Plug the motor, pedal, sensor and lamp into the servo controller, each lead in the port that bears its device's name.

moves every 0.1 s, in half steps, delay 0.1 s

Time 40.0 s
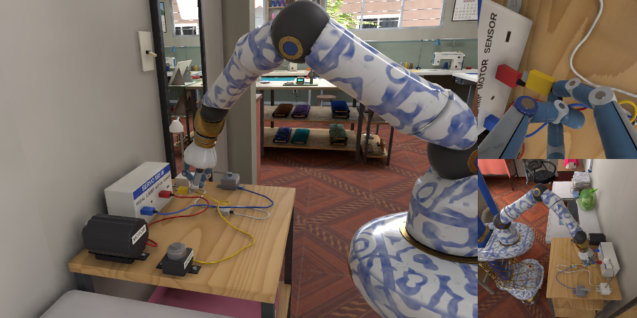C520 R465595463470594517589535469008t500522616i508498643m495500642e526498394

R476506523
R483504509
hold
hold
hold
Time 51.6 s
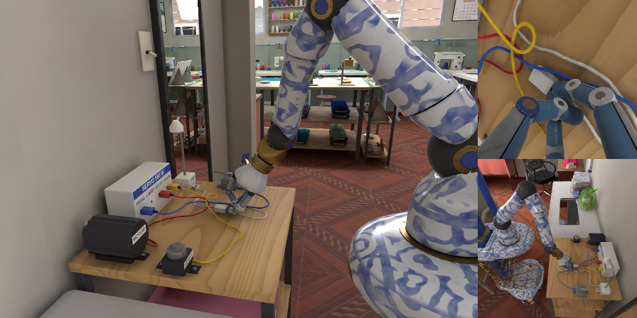C520 R492607453446583512581555481008t500521619i507499643m493499643e543485408

hold
hold
hold
R512498488
R523496473
R528488464
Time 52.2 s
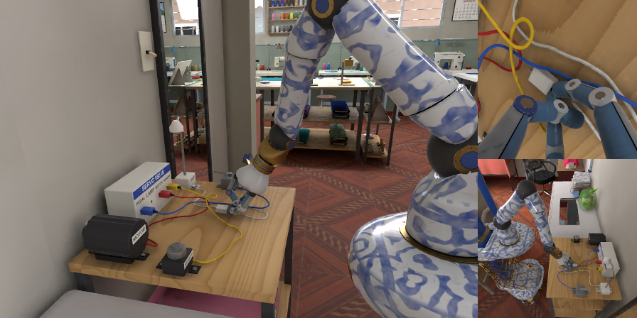C520 R494607451446583512581555481008t500521616i507499643m493499643e543484407

R525480461
R512466469
R500454480
R492458489
R489468496
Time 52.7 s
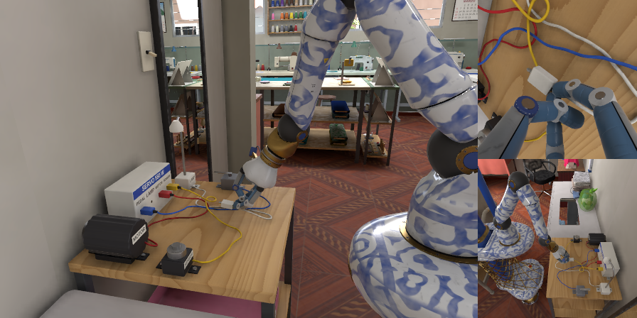C520 R497598443446583512581555481008t500521616i507499643m493499643e551476401

R494482499
hold
hold
hold
R476492503
R450484504497500496500
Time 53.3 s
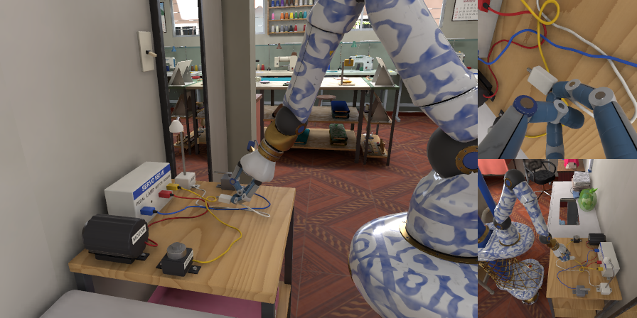C520 R496595443446583512581555481008t500521616i507499643m493499643e554474400

R421488503494500491500e470518494
R399496503493500485500e437536480
R391504503493502483500e417552471
R395512506493502487500e415562472
R412514507497502493500e431562483
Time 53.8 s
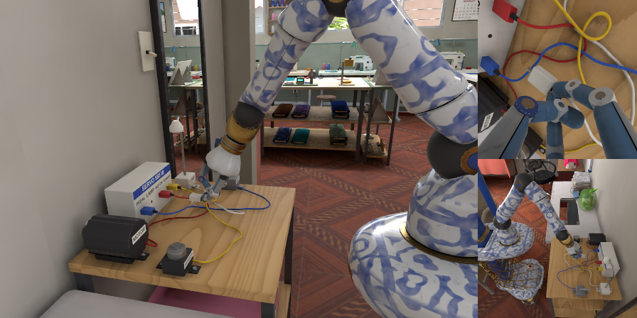C520 R474593444454589508586546478008t500521616i507499643m493499643e542481396

R428514506499500496500
R448512506500500500500
R467510506
R484504503
R494500501
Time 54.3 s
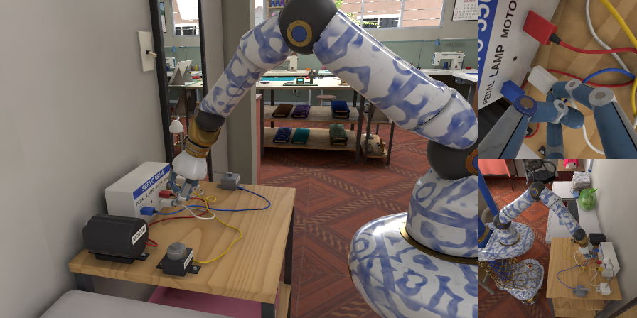C520 R456597446459591506588541477008t500521616i507499643m493499643e529494394

hold
hold
R496498503500498500500
R490498502502498498500
R486500503502498498500
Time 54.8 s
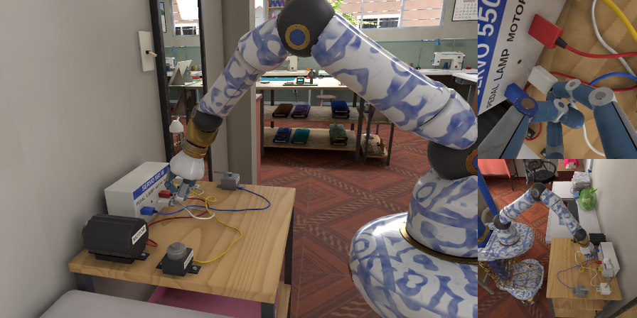C520 R455597446458591506588542478008t500521616i507499643m493499643e529495394

R486500503
R489498504
R487498505
R486500503
R488500502
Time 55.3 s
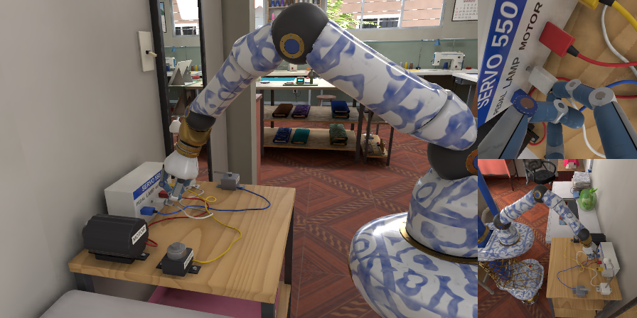C520 R451597447459591506589541479007t500521616i507499643m493499643e526498394

hold
hold
hold
R492498502
R488496502
R484496503
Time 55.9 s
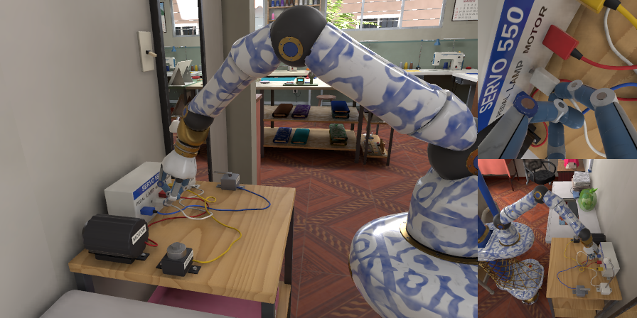C520 R450597448459591506589541479008t500521616i507502643m493502644e526499394

R482496501
R482496501
R480498502t500500503
R480498504t500500502i483491488m517490488
R482500503t500500499
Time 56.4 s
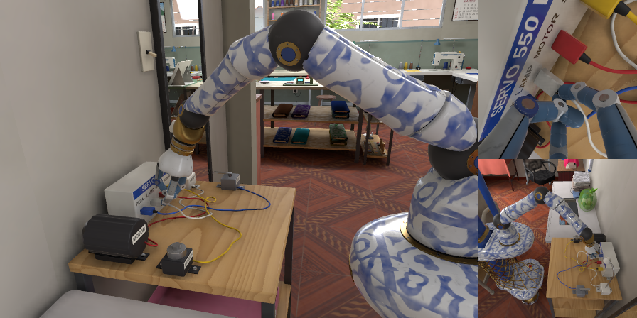C520 R448596448460591506589540479011t500521617i507506644m493506645e525501394

R484498503i483490488
Ri483489488
R492502500i483489488m517489488
R500504498
R504506497
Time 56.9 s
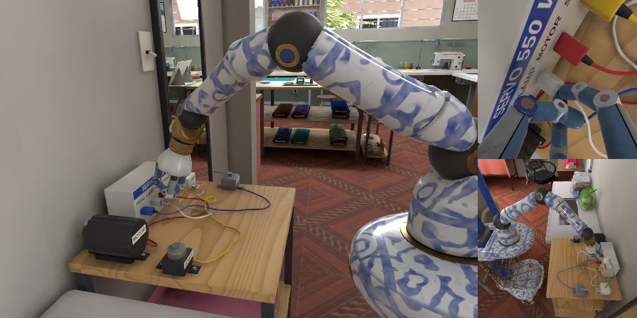C520 R448596448460591506589540479011t500521615i507507644m494507645e524501395

R507504497
R507504497
R507502497
hold
hold
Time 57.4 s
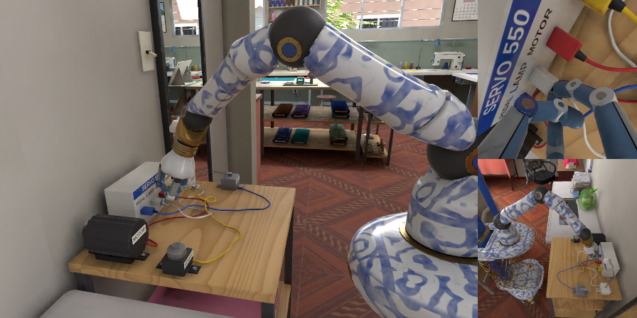C520 R449597448459591506589541479007t500521615i507499643m494499643e525499394

hold
Rt500500499i508505500m492505500
hold
Rt500500501i508505499m492505499
Rt500500501i507505499m491506500
Rt500500501i510509502m489508502
Rt500500502i513511504m487510504
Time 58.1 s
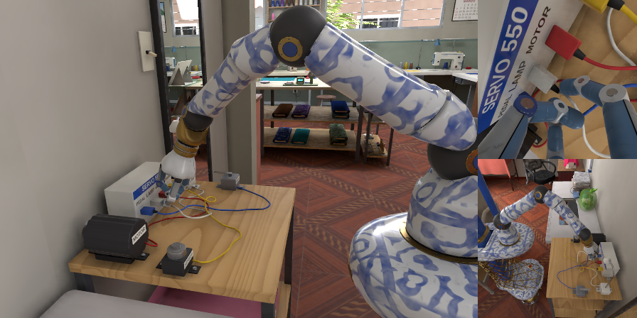C520 R450597447459591506589541479018t500521616i515504642m486504642e526499394

Ri513510504m487510504
Rt500500503i508507503m492507503
Rm496504501
hold
Rt500500501
